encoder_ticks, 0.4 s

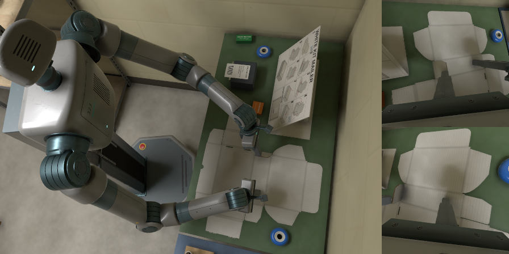R joints 14 14 -11 87 26 -77 24, 618 -233 18, 32 23 -92, -20 -93 -30, 0. L joints 39 5 -55 74 38 -74 34, 638 -72 75, 18 -31 -93, -28 -92 26, 0. Torso joints 911. Camera 573 -472 1483, -15 36 -92, 98 -3 -17
2204,2209,1927,3039,2347,1170,2319,0,2496,2109,1425,2888,2482,1208,2434,0,911

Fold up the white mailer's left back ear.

2203,2208,1926,3028,2345,1177,2317,0,2480,2064,1409,2800,2451,1271,2423,0,911
